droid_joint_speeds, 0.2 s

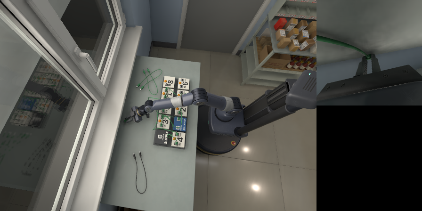R joints -11 61 41 29 26 144, 839 207 800, 74 37 -57, -45 89 0, 15. Torso joints 277. Base. Camera 555 520 1935, 5 -38 -93, -99 -13 -1

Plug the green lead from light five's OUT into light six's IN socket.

[0.03, -0.23, 0.03, -0.11, 0.20, 0.07, 1.00, 0.000, 0.000, 0.000, 0.00]
